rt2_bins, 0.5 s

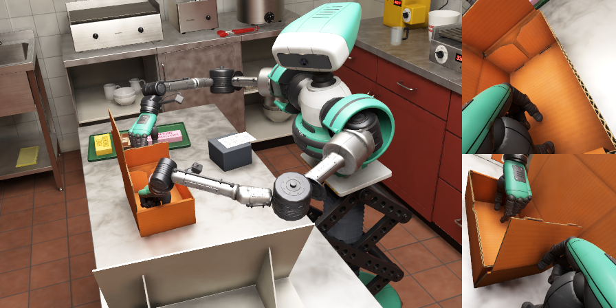R 591 -167 96, 3 14 -99, 63 76 13, 33, tips 15 14 124, 15 81 125, 6 44 74, -9 41 66, -21 39 59. L 606 60 18, 1 -1 -100, -18 98 -1, 19, tips 15 -23 125, 15 -70 126, 7 -43 74, -10 -40 66, -21 -39 60. Base. Camera 751 1281 842, -25 -85 -47, -95 32 -6

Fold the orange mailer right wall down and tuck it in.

0 133 147 130 122 118 190 169 128 128 128 128 126 128 128 128 128 128 128 128 128 128 128 128 128 128 128 128 128 244 128 127 127 128 128 128 128 128 128 128 128 128 128 128 128 128 128 128
